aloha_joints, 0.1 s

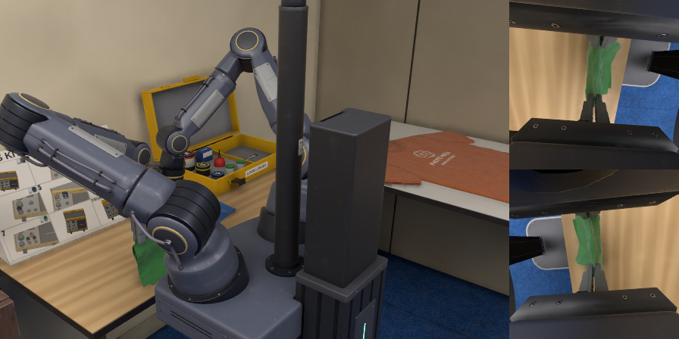R joints 2 47 33 117 -57 42 -18, 369 -25 114, -1 14 -99, 100 1 0, 3. L joints 17 53 49 119 -71 61 -10, 368 75 113, 0 0 -100, -100 -1 0, 4. Torso joints 532. Base. Camera -585 792 778, 58 -72 -38, -77 -63 0
[0.293, 0.923, 0.855, 2.076, -1.236, 1.064, -0.169, 0.03, 0.028, 0.821, 0.569, 2.039, -0.988, 0.740, -0.305, 0.03, 0.532, 0.000, 0.000, 0.000]

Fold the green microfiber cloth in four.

[0.304, 0.976, 0.844, 1.986, -1.253, 1.088, -0.233, 0.00, 0.046, 0.877, 0.561, 1.952, -0.996, 0.765, -0.361, 0.01, 0.533, 0.000, 0.000, 0.000]
